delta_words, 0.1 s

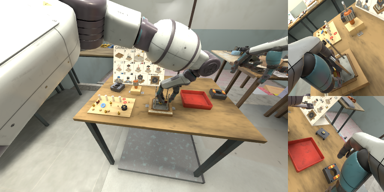R 489 199 425, -1 100 0, -42 0 91, 63, tips 21 1 153, 21 114 155, 9 55 93. L 128 355 424, -5 100 -2, 99 4 -9, 16, tips 21 -39 153, 34 -73 155, 9 -77 154. Base. Head 4 38. Camera 419, 0 61 79, 100 0 0

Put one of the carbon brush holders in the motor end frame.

R right 0 close 1t500500500i500500500m500500499 L right 1 tipaway 0 close 15t501496499i500501500m500502500 B500500500
